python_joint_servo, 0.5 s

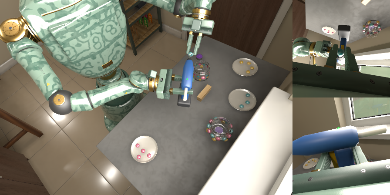R joints 72 6 -94 84 -24 -44 -65, 568 176 1036, 73 69 1, 69 -73 1, 44. L joints 29 45 4 117 -134 114 117, 463 276 1065, 37 -61 -71, 85 52 0, 17. Torso joints 342. Base. Camera 852 -113 1625, -50 19 -84, 57 81 -16
right.servo_j([1.251, 0.098, -1.633, 1.465, -0.416, -0.775, -1.137])
right.gripper.move(0.044)
left.servo_j([0.498, 0.791, 0.069, 2.050, -2.339, 1.983, 2.038])
left.gripper.move(0.017)
torso.move(0.342)
base.move(0.000, 0.000, 0.000)

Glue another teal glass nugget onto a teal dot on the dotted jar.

right.servo_j([1.252, 0.100, -1.633, 1.470, -0.412, -0.777, -1.139])
right.gripper.move(0.059)
left.servo_j([0.324, 0.837, 0.210, 2.002, -2.246, 1.959, 1.885])
left.gripper.move(0.014)
